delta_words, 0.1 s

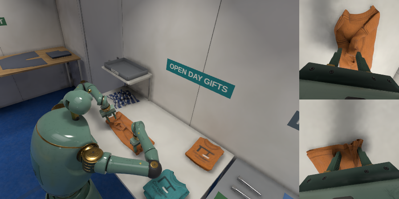R -23 979 812, 4 100 3, -76 4 -65, 50. L -250 917 1046, 24 96 16, 87 -29 40, 44. Base. Camera 997, 3 56 83, 100 -5 0

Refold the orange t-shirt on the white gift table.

R left 1 up 1 near 1 tipaway 3 tipright 4 L right 0 B500500500
